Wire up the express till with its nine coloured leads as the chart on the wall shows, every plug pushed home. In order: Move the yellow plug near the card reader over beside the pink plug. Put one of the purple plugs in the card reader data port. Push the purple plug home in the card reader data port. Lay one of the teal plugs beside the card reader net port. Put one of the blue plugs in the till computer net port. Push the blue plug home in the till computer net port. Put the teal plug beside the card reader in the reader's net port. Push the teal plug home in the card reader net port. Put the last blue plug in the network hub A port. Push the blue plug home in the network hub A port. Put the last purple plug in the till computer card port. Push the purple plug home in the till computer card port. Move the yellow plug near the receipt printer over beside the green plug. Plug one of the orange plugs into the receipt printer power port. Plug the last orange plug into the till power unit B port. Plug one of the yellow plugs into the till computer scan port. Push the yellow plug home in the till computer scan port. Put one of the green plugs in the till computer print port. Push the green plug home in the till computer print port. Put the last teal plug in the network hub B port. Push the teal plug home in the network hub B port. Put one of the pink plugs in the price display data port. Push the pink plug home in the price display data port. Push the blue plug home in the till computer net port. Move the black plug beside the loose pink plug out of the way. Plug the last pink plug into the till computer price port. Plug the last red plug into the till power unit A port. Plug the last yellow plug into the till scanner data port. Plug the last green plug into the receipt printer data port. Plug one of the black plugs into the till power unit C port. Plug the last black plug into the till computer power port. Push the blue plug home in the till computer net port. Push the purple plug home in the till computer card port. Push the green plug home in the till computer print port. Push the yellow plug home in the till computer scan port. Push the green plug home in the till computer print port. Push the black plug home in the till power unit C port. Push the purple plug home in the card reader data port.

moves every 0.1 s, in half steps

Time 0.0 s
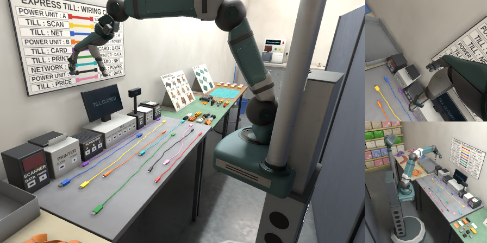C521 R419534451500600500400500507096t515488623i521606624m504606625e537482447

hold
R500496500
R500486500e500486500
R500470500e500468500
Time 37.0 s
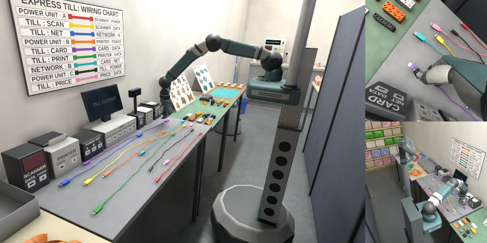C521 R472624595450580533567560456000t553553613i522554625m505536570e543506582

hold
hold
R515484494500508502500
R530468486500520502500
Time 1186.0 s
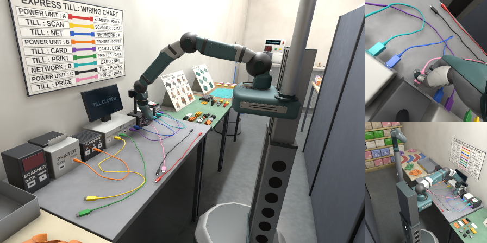C521 R447626561456587523579550464000t548551613i520547619m505537570e509507540

Ri501496499
R502500500i500493498
R506500499i499490496
R508500498i498488494
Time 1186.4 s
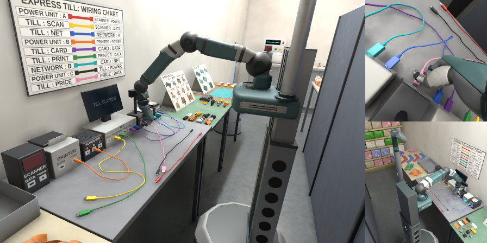C521 R448626561456587523579550464000t551546614i522543619m505537570e509506540

R510500498i497488492
Ri497491492
Ri500499496
hold
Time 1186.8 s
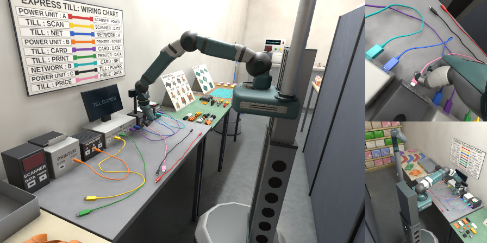C521 R449626560456587523579550464000t542550615i519534611m505537570e510505540

Ri502510507
hold
hold
Ri500502501
hold
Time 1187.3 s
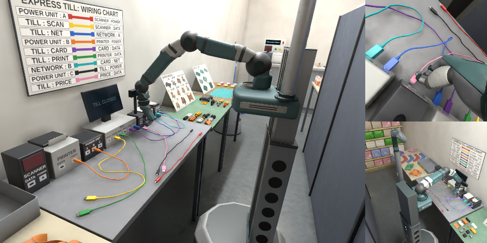C521 R449626560456587523579550464000t541552615i521543618m505537570e510505540

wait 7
Rt505500498
Rt516501494
hold
Rt514502494
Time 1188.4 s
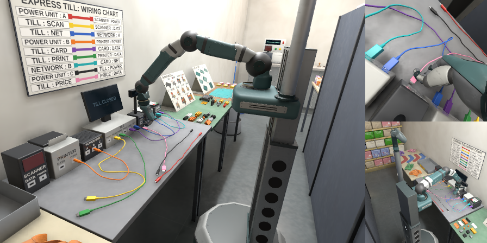C521 R449626560456587523579550464000t550552612i520543617m505537570e510505540

Rt510502495
hold
hold
hold
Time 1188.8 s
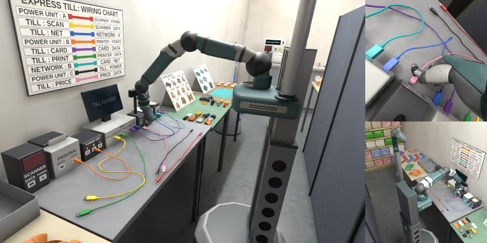C521 R449626560456587523579550464000t562554606i520543617m505537570e510505540

hold
R500488500
R500474498
R501470498500500502500
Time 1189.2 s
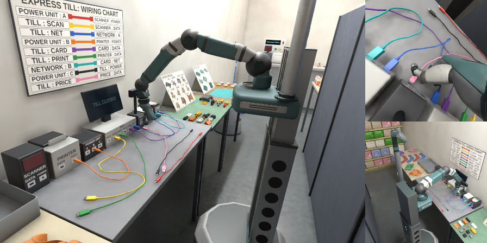C521 R449623560456587523579550464000t563554605i520543617m505537570e510503540

R505474495
R511484487501504506500
R519492479503508512500
R524496473504510516500
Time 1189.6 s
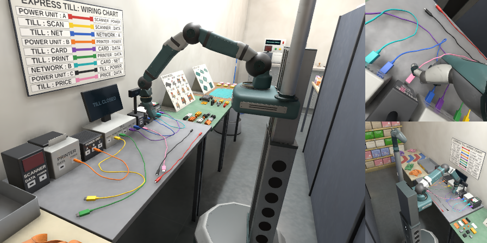C521 R451620557451583527574555463000t563554605i520543617m505537570e512496538

R524498473504508516500
R516500484
R505500495500502502500
R500500500
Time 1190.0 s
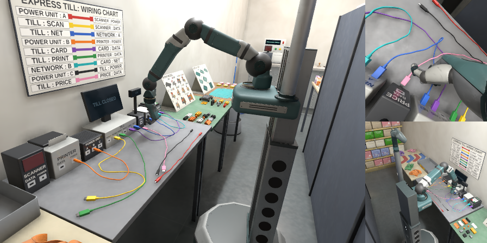C521 R454619554447580529570560461000t563554605i520543617m505537570e514491535

hold
Rt495499505i500502502
Rt491499508
hold
hold
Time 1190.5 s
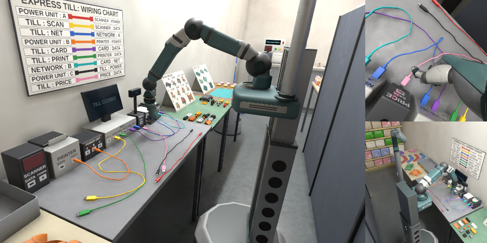C521 R454619554448580529570560461000t556553612i520545619m505537570e514491535

hold
hold
hold
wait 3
R486516512500502500500
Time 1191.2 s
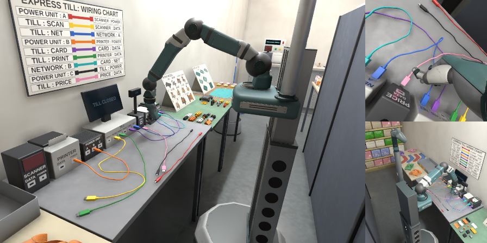C521 R454619554448580529570560461000t554553613i520545619m505537570e514491535

R475532523500504500500
R470540530500504500500
R472540528
R480538519500502500500
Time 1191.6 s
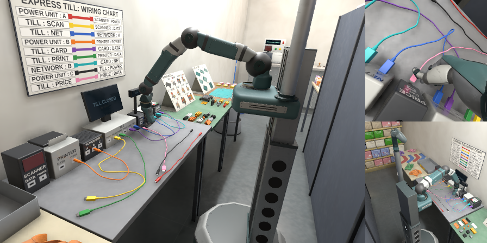C521 R448628560449580530569560459000t554553613i520545619m505537570e510502539

R488532511
R495524505
R501518504500500502500
hold
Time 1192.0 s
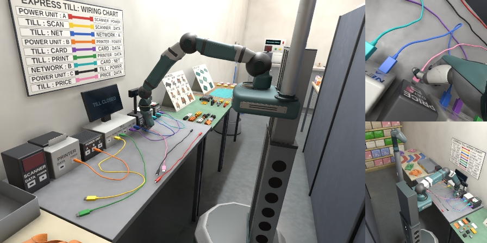C521 R447633561449580531569560459000t554553613i520545619m505537570e509507540

hold
Rt499500498
Rt500495499
R500502500t500494501
Rt500498501
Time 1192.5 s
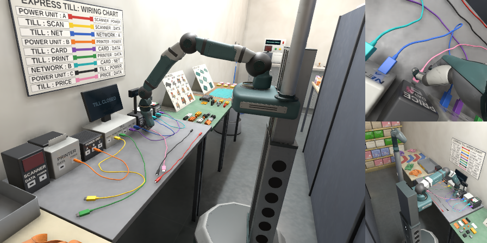C521 R447633561449580531569560459000t554550613i520545619m505537570e509508540

R500502500t499504499
hold
hold
Ri500501501
Rt492502502
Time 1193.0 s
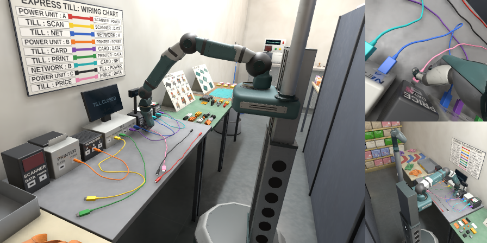C521 R447633561448580531569560459000t554552612i520545620m505537570e509508540

Ri501501501
Rt492501502
Rt495501501
Rt496500502
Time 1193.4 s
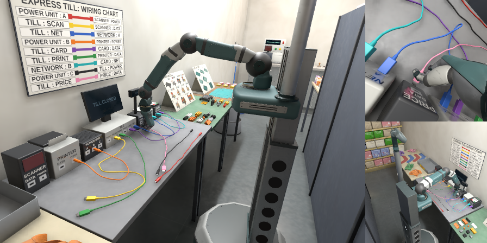C521 R447633561449580531569560459000t551551614i521545620m505537570e509508540

Rt496499501i499500499
Rt496498502
Rt497497502
Rt497499501i500501500
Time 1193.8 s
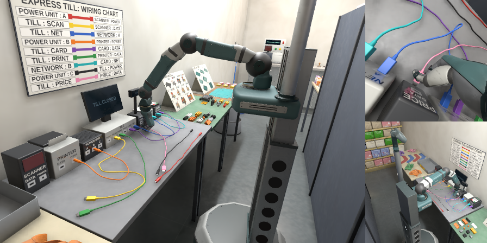C521 R447633561449580531569560459000t550549615i520545619m505537570e509508540

Rt497500501
hold
hold
R504494499
R508486498
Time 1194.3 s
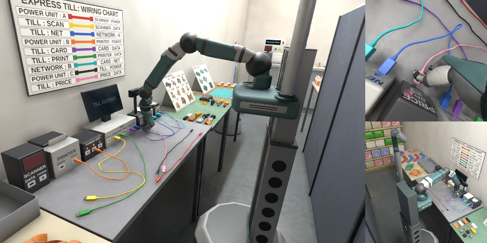C521 R448633561449580531569560459000t550549614i520546619m505537570e509507540

R509478496500502500500
R513474495500504500500
R518474491500508500500
R522474490500510500500
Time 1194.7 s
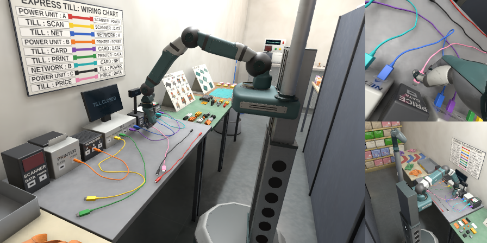C521 R451627560450580533567560456000t550549614i520546619m505537570e511501539

R526474489500512500500
R529474491500512500500
R533476492500514498500
R538476495500518498500
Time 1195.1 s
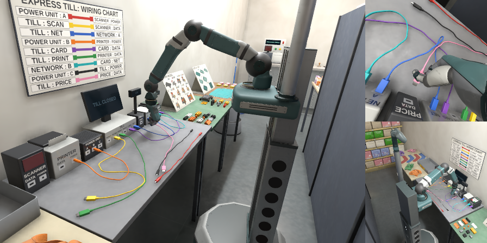C521 R458622558453580538562560450000t550549614i520546619m505537570e513493538

R542478496500520500500
R547478497500520500500
R549480498500520500500
R549480498500520498500
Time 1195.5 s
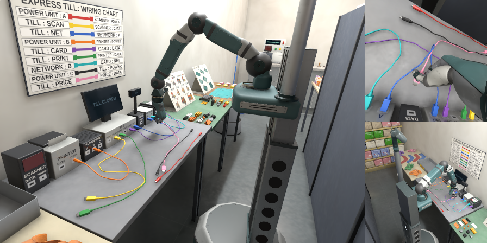C521 R468617557459580544554560441000t550549614i520546619m505537570e517485537

R549482500500522498500
R548484502500526500500
R545490505500530500500
R541496508500534498500
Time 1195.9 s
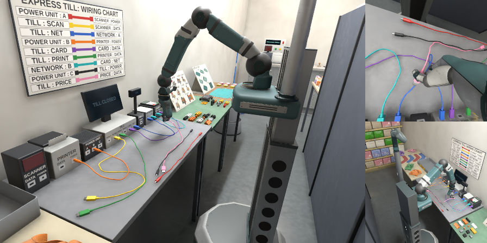C521 R478614558469580552541560431000t550549614i520546619m505537570e521479538

R538500511500534498500
R538500511500534500500
R538500511500534500500
R538500511500534500500
